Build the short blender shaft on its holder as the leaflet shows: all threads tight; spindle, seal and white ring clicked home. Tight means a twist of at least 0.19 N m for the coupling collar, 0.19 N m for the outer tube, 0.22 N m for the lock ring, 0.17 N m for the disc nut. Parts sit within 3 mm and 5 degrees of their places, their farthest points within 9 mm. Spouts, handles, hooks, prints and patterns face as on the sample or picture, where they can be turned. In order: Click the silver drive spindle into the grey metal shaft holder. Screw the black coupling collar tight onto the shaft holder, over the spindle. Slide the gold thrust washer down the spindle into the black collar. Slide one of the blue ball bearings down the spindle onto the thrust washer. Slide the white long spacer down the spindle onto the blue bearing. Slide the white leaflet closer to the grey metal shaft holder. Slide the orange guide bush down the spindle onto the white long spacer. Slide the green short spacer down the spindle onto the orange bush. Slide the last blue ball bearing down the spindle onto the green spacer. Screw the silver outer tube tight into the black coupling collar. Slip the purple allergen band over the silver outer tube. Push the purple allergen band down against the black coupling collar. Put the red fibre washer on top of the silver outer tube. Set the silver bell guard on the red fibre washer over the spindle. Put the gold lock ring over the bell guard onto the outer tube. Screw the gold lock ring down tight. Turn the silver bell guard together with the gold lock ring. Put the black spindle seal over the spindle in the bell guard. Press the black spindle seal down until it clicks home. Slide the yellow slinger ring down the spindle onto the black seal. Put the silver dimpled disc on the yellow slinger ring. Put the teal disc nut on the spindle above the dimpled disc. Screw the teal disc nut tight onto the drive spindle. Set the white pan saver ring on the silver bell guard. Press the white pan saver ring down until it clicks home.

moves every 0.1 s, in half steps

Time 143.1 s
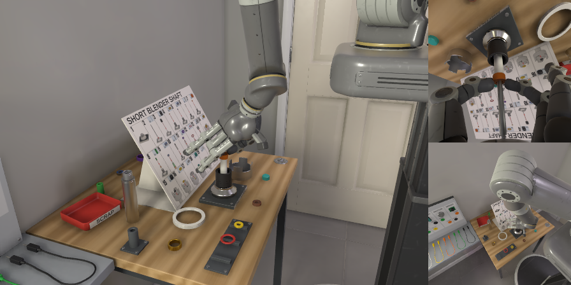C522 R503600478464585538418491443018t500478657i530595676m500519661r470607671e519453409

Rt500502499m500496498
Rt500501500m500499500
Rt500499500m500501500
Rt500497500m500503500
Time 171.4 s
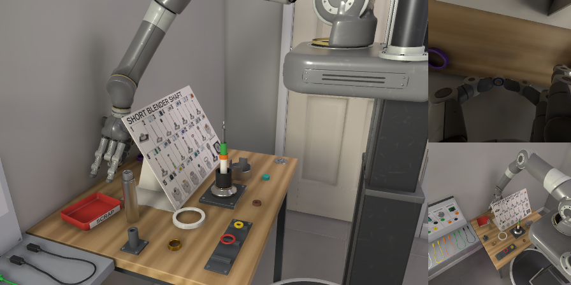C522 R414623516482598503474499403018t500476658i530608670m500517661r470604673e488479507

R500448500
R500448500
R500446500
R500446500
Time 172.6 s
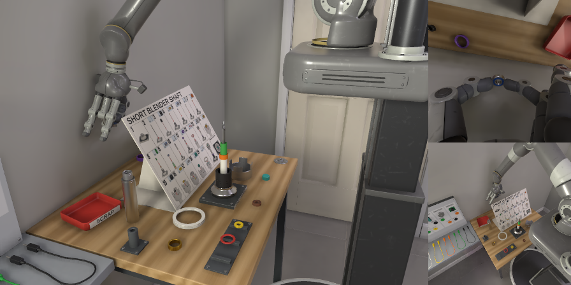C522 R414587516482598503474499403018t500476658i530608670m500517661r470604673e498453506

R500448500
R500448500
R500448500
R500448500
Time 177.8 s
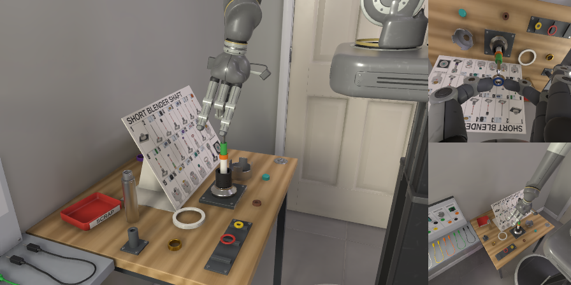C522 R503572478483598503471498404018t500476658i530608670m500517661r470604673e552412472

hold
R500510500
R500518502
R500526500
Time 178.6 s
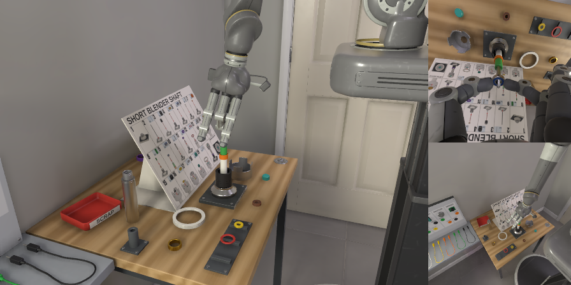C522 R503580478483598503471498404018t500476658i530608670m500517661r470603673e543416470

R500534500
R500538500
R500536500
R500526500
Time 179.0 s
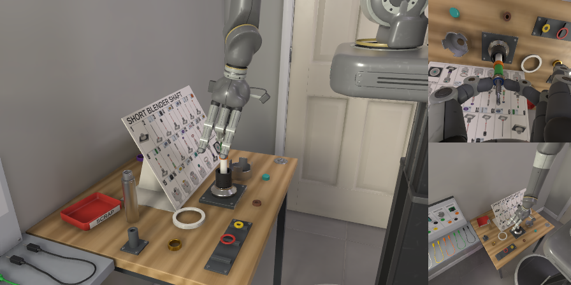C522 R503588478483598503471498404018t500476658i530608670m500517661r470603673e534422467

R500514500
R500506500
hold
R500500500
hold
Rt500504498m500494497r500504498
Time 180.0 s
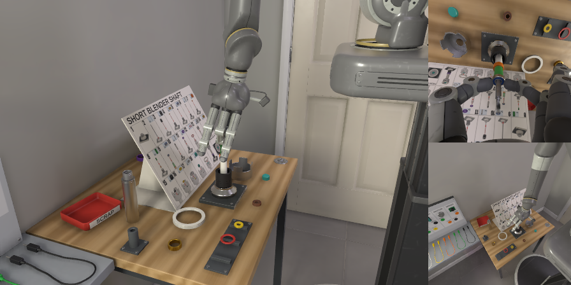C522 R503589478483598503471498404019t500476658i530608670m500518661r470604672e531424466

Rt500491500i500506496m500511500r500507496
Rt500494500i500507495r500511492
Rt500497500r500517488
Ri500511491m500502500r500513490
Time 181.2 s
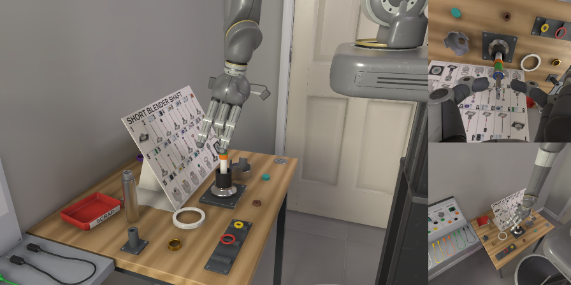C522 R503583478483598504471498404041t500467658i530624658m500531660r470620661e538419468

R494412503i500501499r500503497
R486408497500500500500r500503497e597452510
R466420479t500499500
R444440453498500496500r500503497
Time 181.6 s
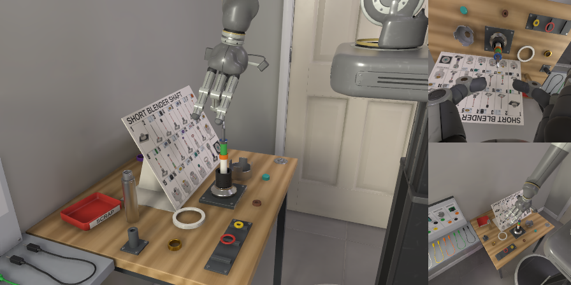C522 R500564476482598504471499404047t500464658i530625657m500534660r470618662e558409470

R429470442497498492500r500503497
R422496438497492490500r500503497
R420514437499476490500
R420526437499460490500
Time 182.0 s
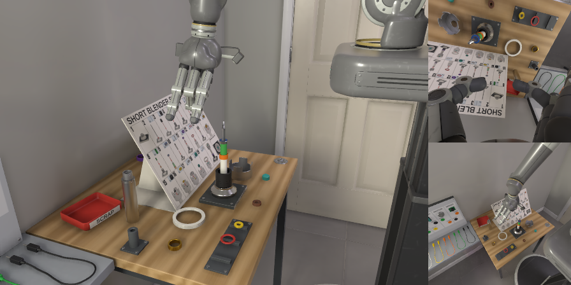C522 R483561463489599502479500402047t500464658i530625657m500534660r470616664e549413468

R423534440499450490500
R423538444499446490500r500506495
R423544446501446492500
R423548450501450494500
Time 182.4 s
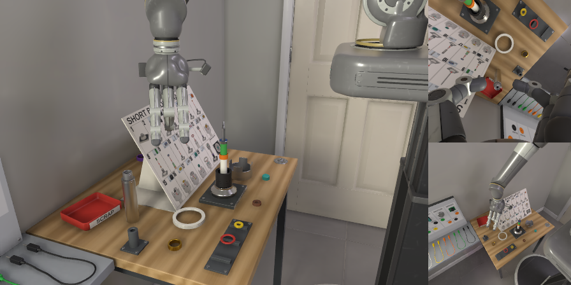C522 R466570450497600500519500402047t500464658i530625657m500534660r470617663e530426471

R424552456502462496500r500505496
R425556466502476498500r500505496
R426560480r500505496
R429562494500498502500r500504496
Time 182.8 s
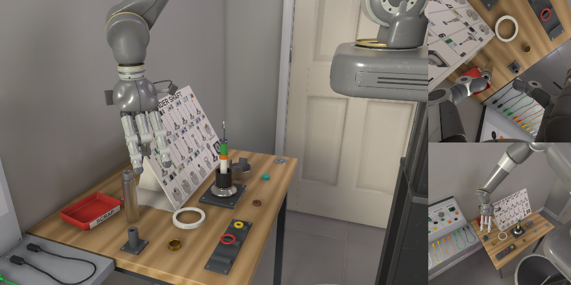C522 R450582442501600501539500408047t500464658i530625657m500534660r470622660e515444468

R443558517
R461550536
R479538532
R494526521
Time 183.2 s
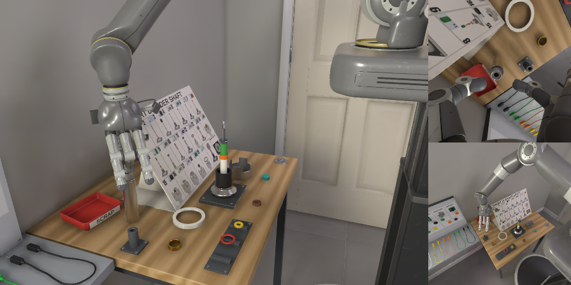C522 R440594447501600500539500408047t500464658i530625657m500534660r470624657e508456470

R499512510
hold
hold
R500500500
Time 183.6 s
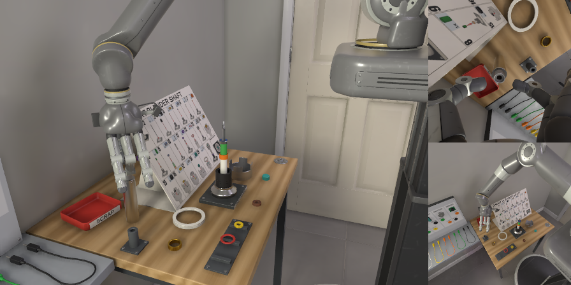C522 R440595448500600500539500408047t500464658i530625657m500534660r470624657e507457470

hold
R500508500
R500518500
R500528498
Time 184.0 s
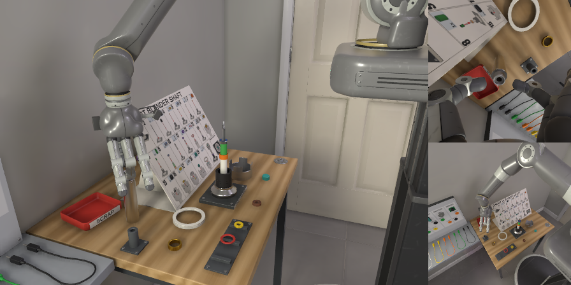C522 R440598448500600500539500408047t500464658i530625657m500534660r470624657e507459470

R500534498
R500538500
R500538502498500500500
R500532500
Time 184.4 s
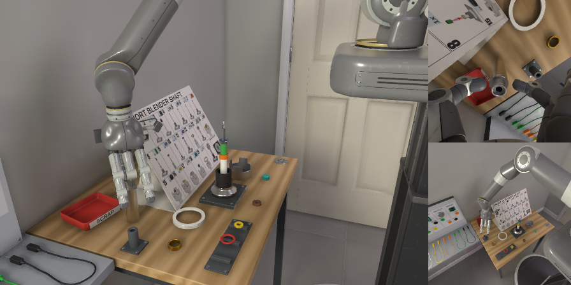C522 R440607448500600500539500408047t500464658i530625657m500534660r470624657e504465470

R500522500500500500500
hold
hold
hold
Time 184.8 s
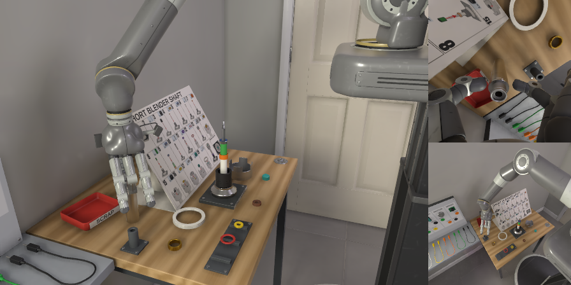C522 R440608448500600500539500408047t500464658i530625657m500534660r470624657e504467470

R500500500t500502500m500497500
Rt500504500m500495500
hold
Rt500505500m500495500
Rt500506500m500495500
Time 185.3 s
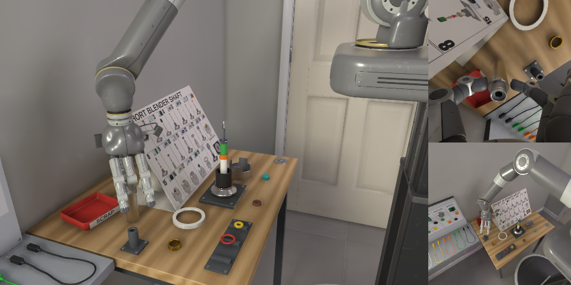C522 R440609448500600500539500408039t500468658i530625657m500529660r470624657e504467470

Rm500495500
Rt500501500m500495500
Rt500499500m500499500
Rt500502498i500497502m500495498r500498502
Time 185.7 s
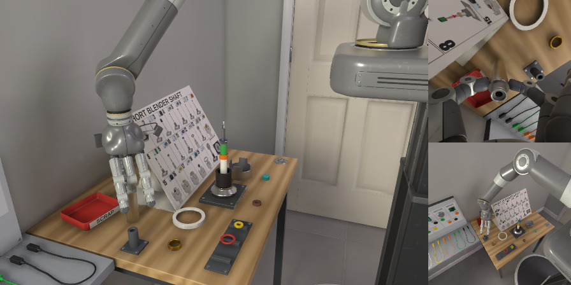C522 R440608448500600500539500408032t500470658i530625657m500525660r470624657e504467470

Rt500506497i500493506m500490496r500493506
Rt500509496i500493506m500487494
Ri500492506r500492506
Rt500510496i500492506m500486494r500492506
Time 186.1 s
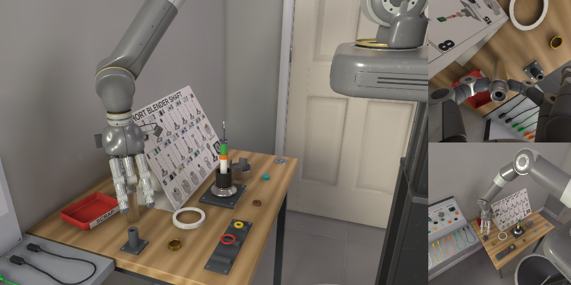C522 R440609448500600500539500408029t500471657i530617663m500523659r470618663e504467470

Ri500492506r500492506
Ri500492505r500492505
R500498500t500509497i500492505r500492505
R502488500i500492505r500492505
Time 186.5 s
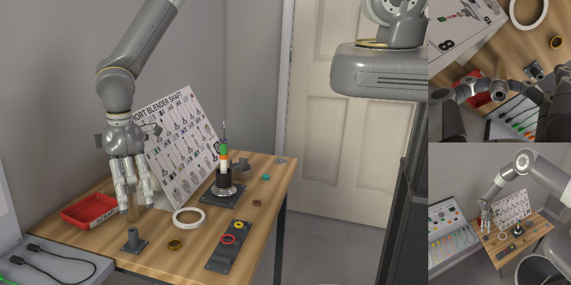C522 R440609448500600500539500408029t500472657i530607670m500524660r470608669e504467470

R504474496i500492505r500492505
R519454482500494500500i500492504r500492505
R537438467500488500500
R551428465500484500500
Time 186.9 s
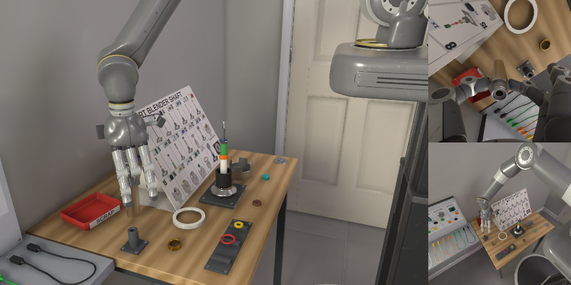C522 R444600444500600500543500410029t500472658i530598675m500524660r470599675e507458469

R562426473500482500500i500496501r500499500
R569424486500482498500
R572422500500482498500
R572422516500482498500m500485493r500498501
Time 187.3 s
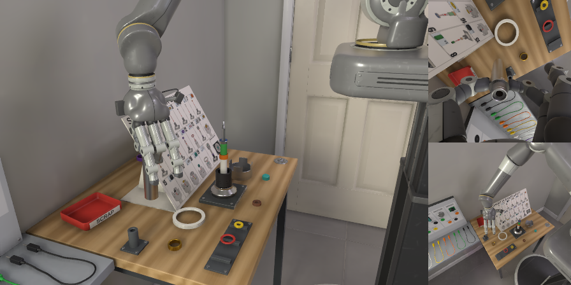C522 R459584440499600500555500417029t500472658i530594676m500524660r470598675e518440469

R571424528500482498500
R570428538500484498500
R568432546500486498500
R567434552498486496500
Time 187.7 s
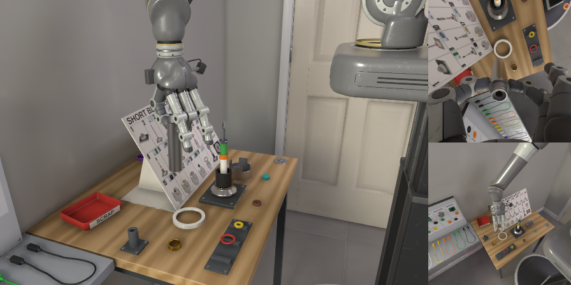C522 R474568448499600500566501424029t500472658i530594676m500524660r470596676e534424475

R567436556498486496500
R566440563500486498500
R564442565500486498500
R562446567500486498500
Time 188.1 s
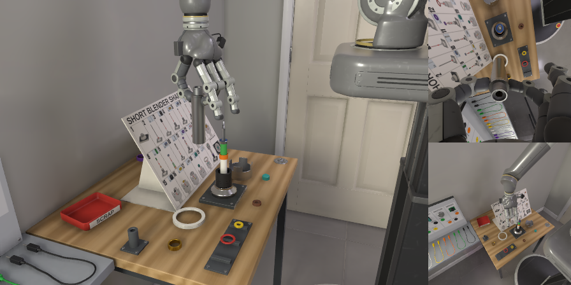C522 R489555461500600499574500432029t500472658i530594676m500524660r470596676e554413479

R560450567500488498500
R556460561500490498500
R547472552500490498500
R531488537
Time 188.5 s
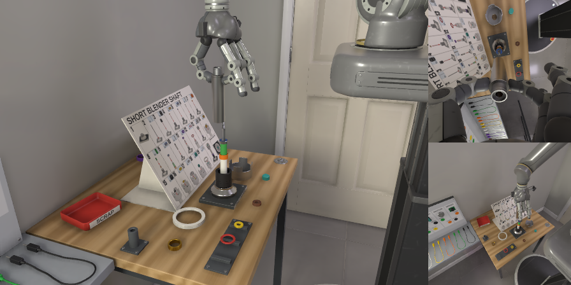C522 R501546475500600499579499439029t500472658i530594676m500524660r470596676e569406477

R520500524
R511502511
R502498504
hold
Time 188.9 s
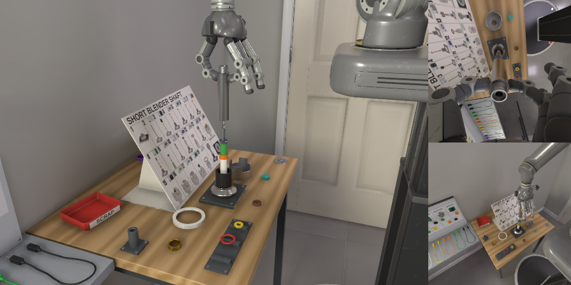C522 R503547478501600499580499440029t500472658i530594676m500524660r470596676e571406477

R500498500
hold
hold
R498506500
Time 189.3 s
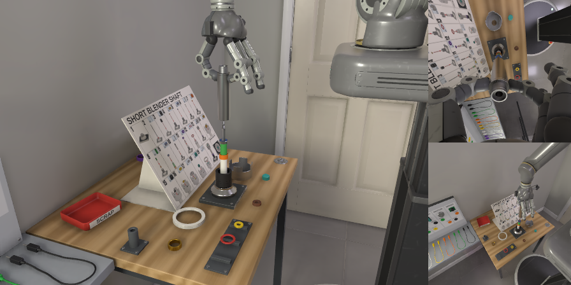C522 R503547478501600499580499440029t500472658i530594676m500524660r470596676e571406477

R498518502498498502500
R498536502
R500550502
R500552498
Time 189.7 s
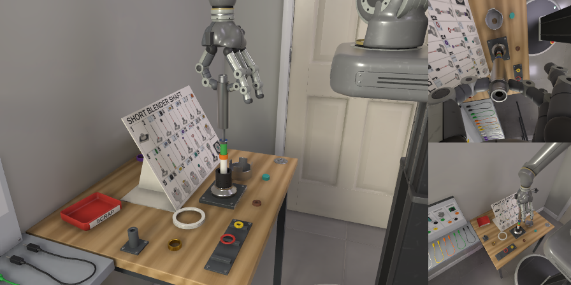C522 R503555478500600498580499440029t500472658i530594676m500524660r470596676e566409482

R500546498
R500532498
R502520500
R502518502
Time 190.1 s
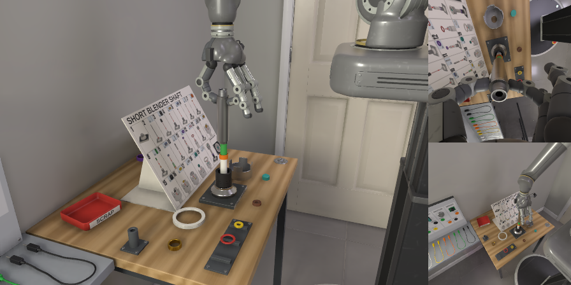C522 R503563478500600498580499440029t500472658i530594676m500524660r470596676e560413486

R500526500
R500542500
R500554500
R500560500
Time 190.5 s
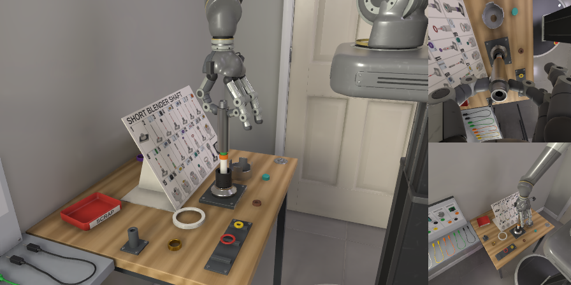C522 R503572478500600498580499440029t500472658i530594676m500524660r470596676e552418489

R500560500
R500554500
R500544500
R502530500
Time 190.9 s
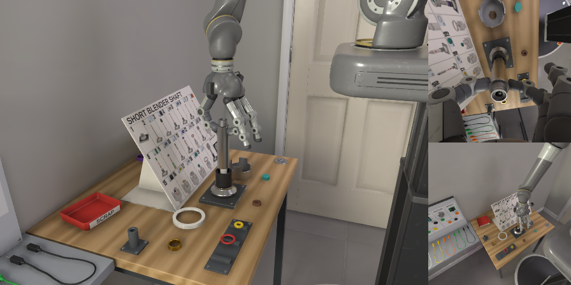C522 R503585478500600498580499440029t500472658i530594676m500524660r470596676e541425490

R502518500
R500518500
R500522500
R500520500
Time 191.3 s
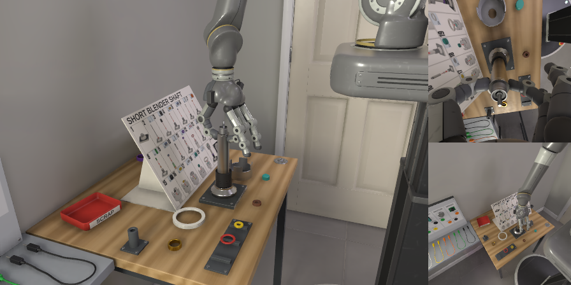C522 R503590478500600498580499440029t500472658i530594676m500524660r470596676e536429489

R500512500
hold
hold
hold
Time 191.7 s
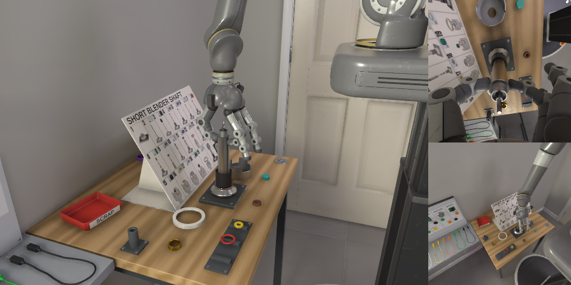C522 R503592478500600499580499440029t500472658i530594676m500524660r470596676e535430489

R500500500500526500500
R500500500500554500500
R498500500500580500500
R498500502500598500500
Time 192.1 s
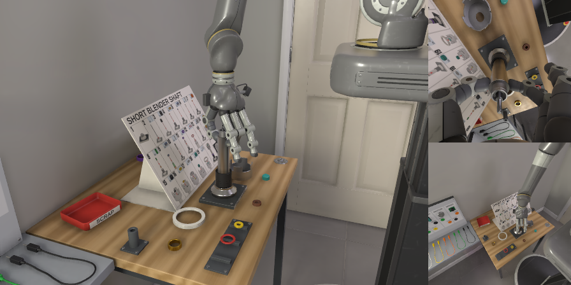C522 R503592478500600499553499415029t500472658i530594676m500524660r470596676e534429485

R500500502500606500500
R500500502500608500500
R500500502500606500500
R500500502500606500500
